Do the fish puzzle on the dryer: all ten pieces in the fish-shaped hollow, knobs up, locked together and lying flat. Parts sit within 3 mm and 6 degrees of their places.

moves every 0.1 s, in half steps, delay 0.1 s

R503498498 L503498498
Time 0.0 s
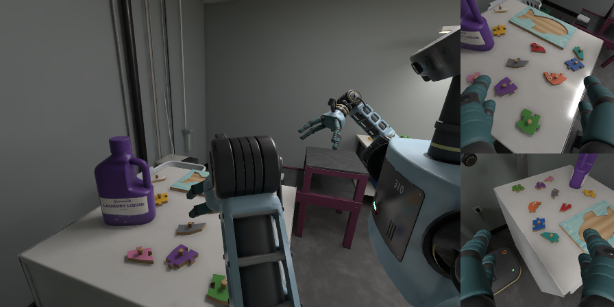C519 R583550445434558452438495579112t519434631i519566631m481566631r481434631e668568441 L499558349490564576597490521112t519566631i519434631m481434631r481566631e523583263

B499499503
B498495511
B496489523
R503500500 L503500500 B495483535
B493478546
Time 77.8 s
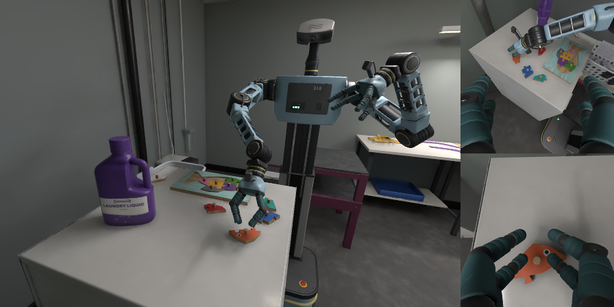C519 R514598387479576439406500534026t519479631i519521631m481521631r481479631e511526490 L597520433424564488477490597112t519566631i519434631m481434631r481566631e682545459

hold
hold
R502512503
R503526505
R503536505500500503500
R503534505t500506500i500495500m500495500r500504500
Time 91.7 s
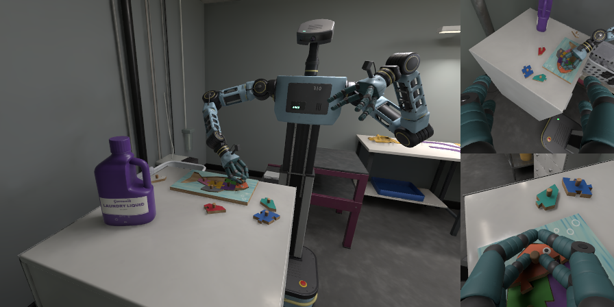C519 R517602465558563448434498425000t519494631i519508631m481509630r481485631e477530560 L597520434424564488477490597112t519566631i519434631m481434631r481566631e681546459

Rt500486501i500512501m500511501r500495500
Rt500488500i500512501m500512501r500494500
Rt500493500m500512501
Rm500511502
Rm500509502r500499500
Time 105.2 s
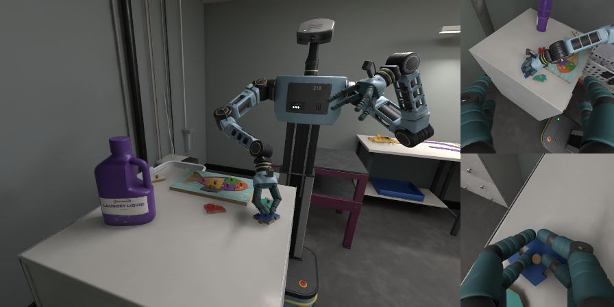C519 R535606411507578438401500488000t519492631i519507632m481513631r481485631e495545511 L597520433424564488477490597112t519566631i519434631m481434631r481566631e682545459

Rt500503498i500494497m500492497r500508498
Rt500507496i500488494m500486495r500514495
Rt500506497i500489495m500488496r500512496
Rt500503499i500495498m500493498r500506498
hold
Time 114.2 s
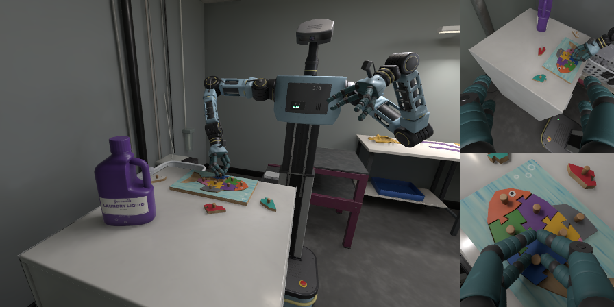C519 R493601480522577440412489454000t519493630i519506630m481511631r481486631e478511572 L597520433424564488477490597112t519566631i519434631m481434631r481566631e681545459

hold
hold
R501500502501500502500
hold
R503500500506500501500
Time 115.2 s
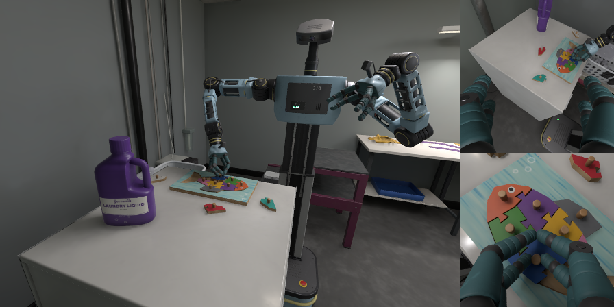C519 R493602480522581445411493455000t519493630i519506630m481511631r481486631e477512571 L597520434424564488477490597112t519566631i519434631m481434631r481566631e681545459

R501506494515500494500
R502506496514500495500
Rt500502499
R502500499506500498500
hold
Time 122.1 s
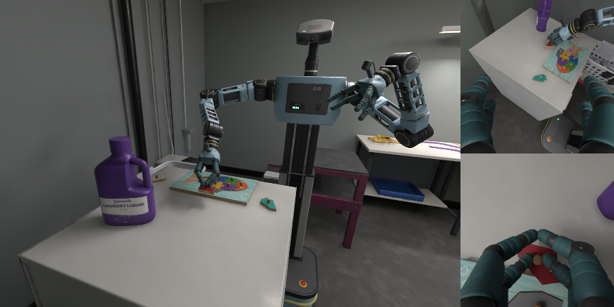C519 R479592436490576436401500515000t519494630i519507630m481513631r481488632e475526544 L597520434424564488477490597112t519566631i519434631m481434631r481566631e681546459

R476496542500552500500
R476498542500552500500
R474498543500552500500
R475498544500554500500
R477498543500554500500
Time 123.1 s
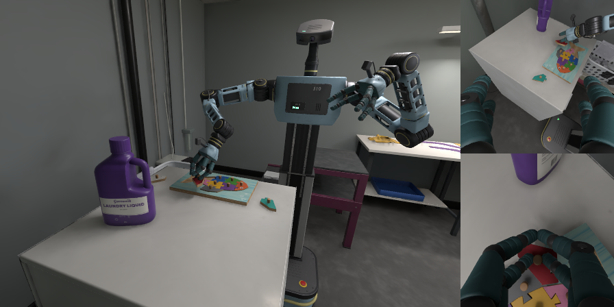C519 R468592454450576459437500577000t519494630i519507630m481513631r481488632e475527546 L597520434424564488477490597112t519566631i519434631m481434631r481566631e681546459

R477498543500552500500
R477500543500552500500
R477500543500552500500
R478500545501552502500
R478500545501552502500
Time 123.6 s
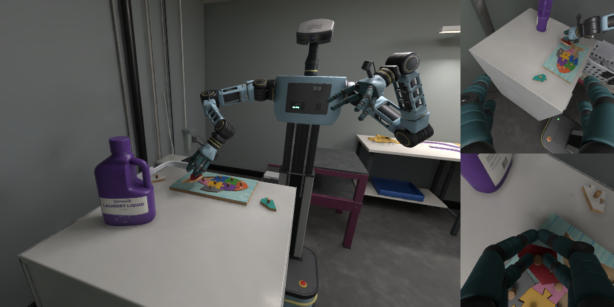C519 R463592463439576479468500595000t519494630i519507631m481513631r481488632e475528544 L597520434424564488477490597112t519566631i519434631m481434631r481566631e682545459

R478500545501554502500
R478502545500554500500
R478502545500552500500
R479506544500550500500
R480508541500548500500
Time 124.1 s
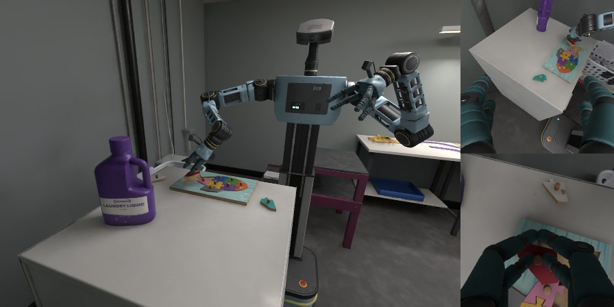C519 R457593472435576503505500600000t519494630i519507631m481513631r481488632e476529542 L597520434424564488477490597112t519566631i519434631m481434631r481566631e682545459

R483518534501540502500
R487526526500530500500
R494532516500518500500
R500530510
R502520506
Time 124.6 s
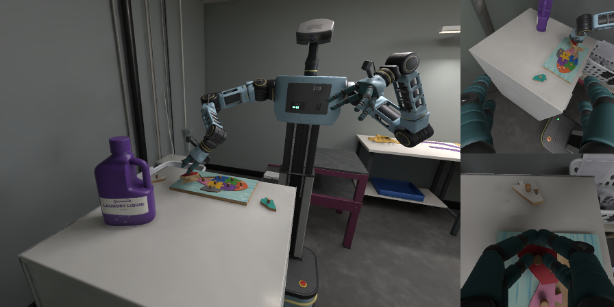C519 R454596478438576519529500596000t519494630i519507631m481513631r481488632e477531540 L597520434424564488477490597112t519566631i519434631m481434631r481566631e682545459

R502510503
hold
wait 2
R501500502
R501502502
hold
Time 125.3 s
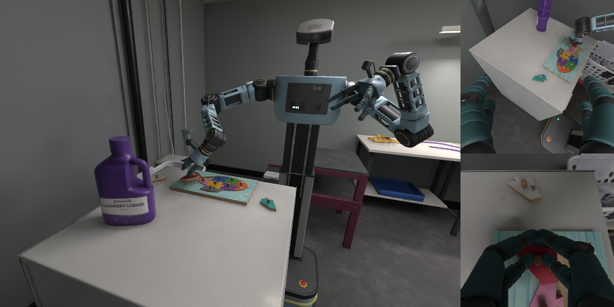C519 R454600479439576520532500595000t519494630i519507631m481513631r481488632e477532539 L597520434424564488477490597112t519566631i519434631m481434631r481566631e682545459

R501504502
R501504502
R501506502
R501506502
R502506503
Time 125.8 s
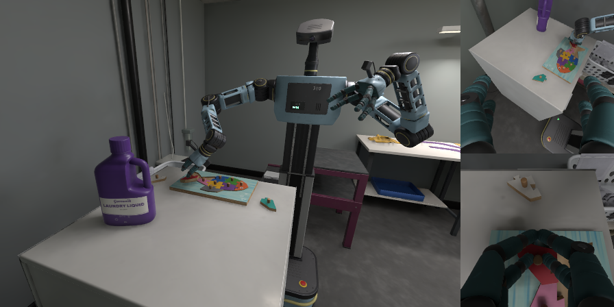C519 R454601479439576520532500595000t519494630i519507631m481513631r481488632e477533539 L597520434424564488477490597112t519566631i519434631m481434631r481566631e682545459

R502508503
R502508503
R501510502
R501508502
R501506502
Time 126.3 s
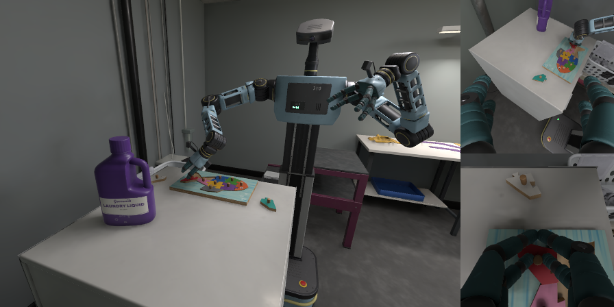C519 R454603479439576520532500595000t519494630i519507631m481513631r481488632e478534539 L597520434424564488477490597112t519566631i519434631m481434631r481566631e682545459

hold
hold
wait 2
Rt500498500i500501499m500497498r500503498
Rt500491500i500508500m500503499r500496499
Rt500486501i500513501m500507500r500492500
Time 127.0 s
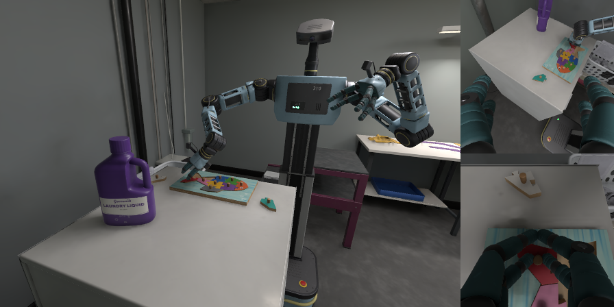C519 R454604479439576520532500595000t519494631i519507631m481514631r481488631e478534539 L597520434424564488477490597112t519566631i519434631m481434631r481566631e682545459

Ri500512501m500507500r500491500
hold
Rt500497500r500497500
Rm500501500
R504496502
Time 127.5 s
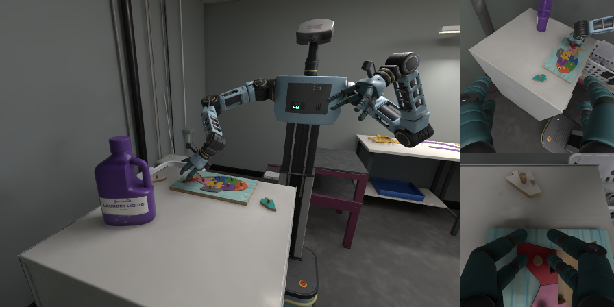C519 R454604479439576520532500595025t519479631i519521631m481521631r481479631e478534539 L597520434424564488477490597112t519566631i519434631m481434631r481566631e682545459

R502482503
R498464504
R477450506499504498500
R453446509499508496500
R420458515497514492500
R396474519496518488500
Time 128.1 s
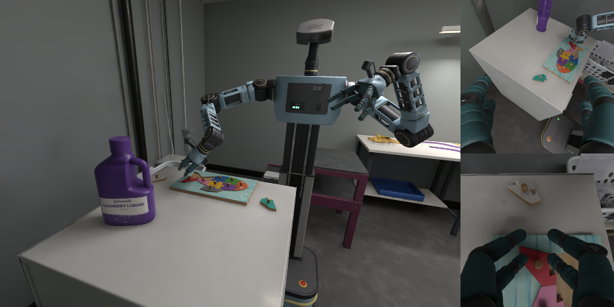C519 R451597479440577521533500594026t519479631i519521631m481521631r481479631e477531541 L597520434424564488477490597112t519566631i519434631m481434631r481566631e682545459

R381488522494522487500
R375496524494524487500
R374500523492522489500
R380504524493522490500
R405514521494516492500
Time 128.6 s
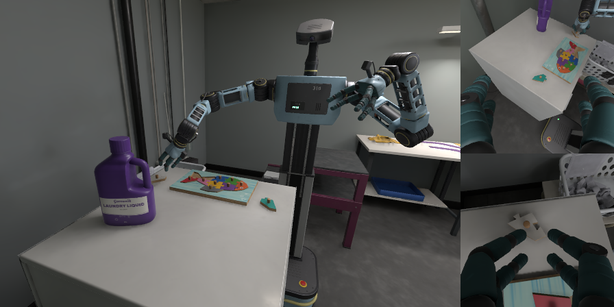C519 R428595483451583527546499589026t519479631i519521631m481521631r481479631e476529540 L597520434424564488477490597112t519566631i519434631m481434631r481566631e682545459

R433524516495512496500
R465522510
R486514505
hold
R502500503500500500500
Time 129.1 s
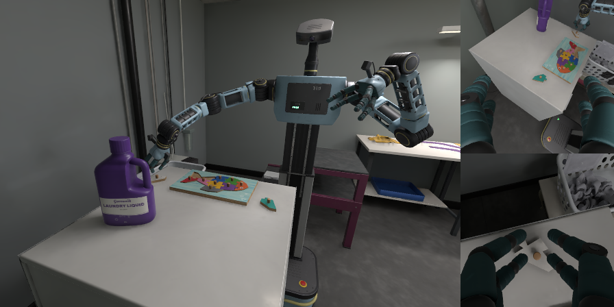C519 R414598486456585528554500584026t519479631i519521631m481521631r481479631e478531533 L597520433424564488477490597112t519566631i519434631m481434631r481566631e682545459

hold
hold
hold
R501512502
R501526502
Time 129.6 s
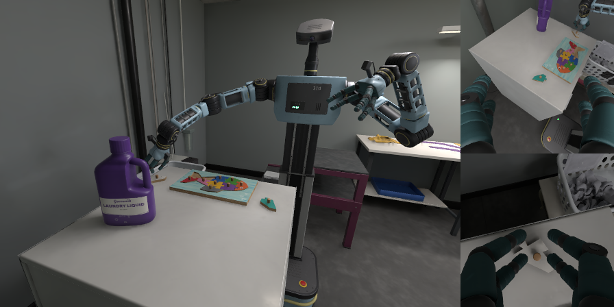C519 R414599486456586528554500584026t519479631i519521631m481521631r481479631e478531533 L597520434424564488477490597112t519566631i519434631m481434631r481566631e682545459

R503536500
R503534500498500501500t500506500i500494500m500495500r500505500
R504526502
R504518502t500506500i500494500r500505500
Rt500506500i500494500m500495500r500505500
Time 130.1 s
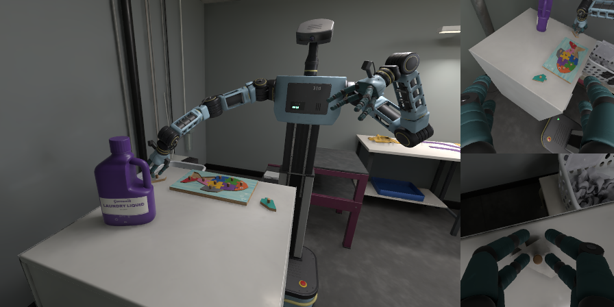C519 R414605486456586528554500584016t519484631i519516631m481517631r481483631e480534531 L597520433424564488477490597112t519566631i519434631m481434631r481566631e682545459

Rt500506500i500494500m500495500r500505500
Rt500506500i500494500m500495500r500505500
Rt500506500i500494500m500495500r500505500
Rt500506500i500494500m500501500r500500499
Rt500502499i500498499m500497499r500504499
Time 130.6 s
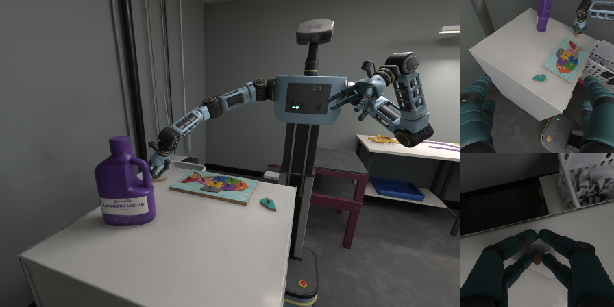C519 R414606486456586528554500584002t519492631i519509631m481513632r481487632e480534530 L597520434424564488477490597112t519566631i519434631m481434631r481566631e682545459

Rt500503498i500494497m500492497r500509497
Rt500502498i500495497m500492497r500508497
Rt500505498i500492496m500489496r500511496
Rt500501499i500497498m500494498r500506498
hold
Rt500501499
Ri500497499
hold
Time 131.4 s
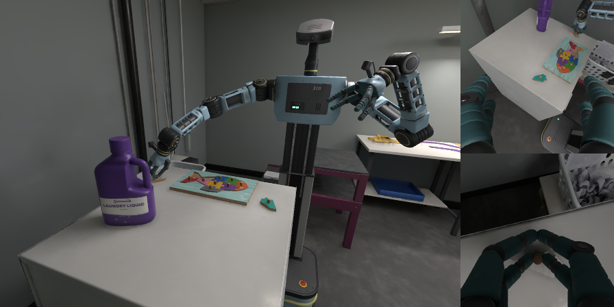C519 R414606486456586528554500584000t519493630i519507630m481513631r481488631e480534531 L597520434424564488477490597112t519566631i519434631m481434631r481566631e682545459

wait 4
R504474502
R505452504501498502500
R514434502501486502500
R523432501501472502500
R534446500503460500500
R540464501503454500500
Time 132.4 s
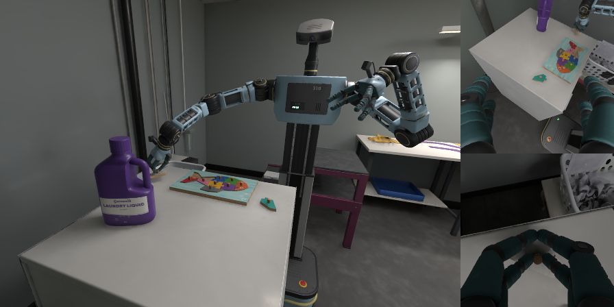C519 R415599486455585526551500586000t519493630i519507630m481513631r481488631e477530536 L597520433424564488477490597112t519566631i519434631m481434631r481566631e682545459

R544480501503450500500
R545488498503448500500
R545492498503448500500
R545496498503448500500
R543496499503448500500
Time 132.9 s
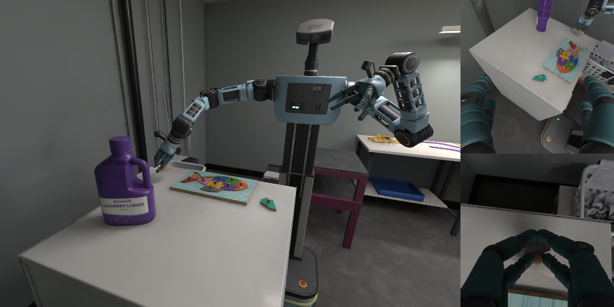C519 R423593485447584510517499599000t519493630i519507630m481513631r481488631e475525549 L597520434424564488477490597112t519566631i519434631m481434631r481566631e682545459

R546496499503448500500
R546496499503448500500
R546496499501448502500
R546496499501448502500
R545496498501448502500
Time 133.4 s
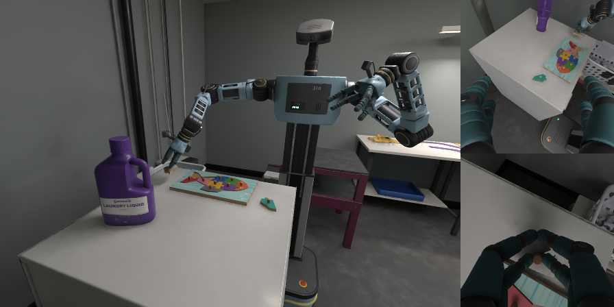C519 R432593484446584492480497598000t519493630i519507630m481513631r481488631e475519559 L597520434424564488477490597112t519566631i519434631m481434631r481566631e682545459

R546498499501448502500
R546498499501448502500
R544498501501448502500
R546498499501448502500
R547498501501448502500
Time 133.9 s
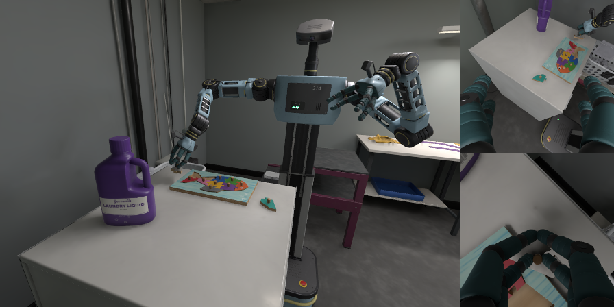C519 R441593483450583474447495584000t519493630i519507630m481513631r481488631e476514566 L597520434424564488477490597112t519566631i519434631m481434631r481566631e682545459

R547498501500448503500
R547498501498448501500
R547498501498448501500
R547498501498448501500e509484523
R547498501500448503500
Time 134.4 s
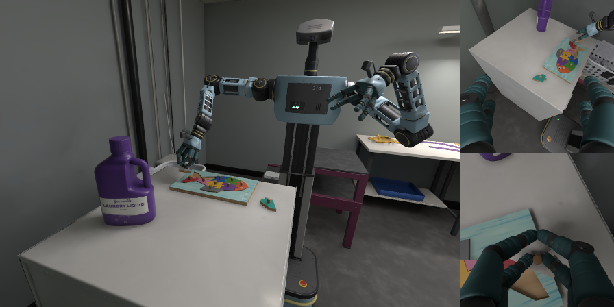C519 R449593482460582459422494563000t519493630i519507630m481513631r481488631e477508571 L597520434424564488477490597112t519566631i519434631m481434631r481566631e682545459

R547498501500448503500
R547498501500448503500
R547498504500448503500
R548498503497448502500
R547498504497448502500
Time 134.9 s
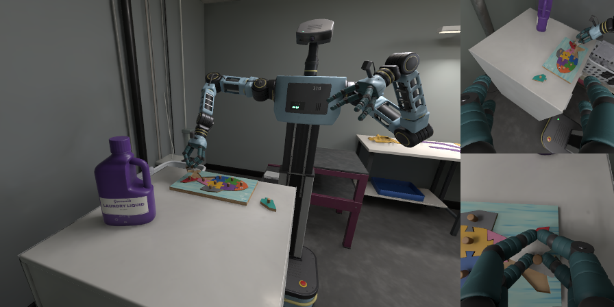C519 R459592482478582447404492528000t519493630i519507630m481513631r481488631e479505575 L597520434424564488477490597112t519566631i519434631m481434631r481566631e681545459

R547500504497448502500
R547500504498448501500
R546500502497448502500
R546500502497448502500
R547502504497448502500
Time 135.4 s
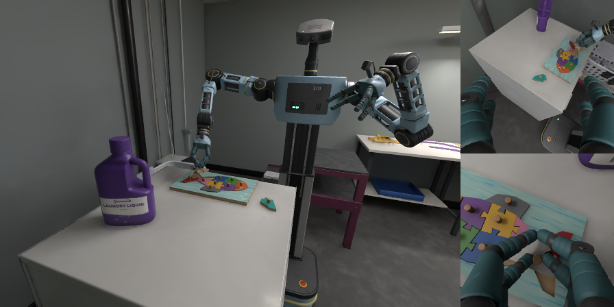C519 R469593482497581441401491492000t519493630i519507630m481513631r481488631e480501575 L597520434424564488477490597112t519566631i519434631m481434631r481566631e681545459

R547504504498448501500
R547508504498450501500
R538514502498458501500
R530520504497466500500
R518526502
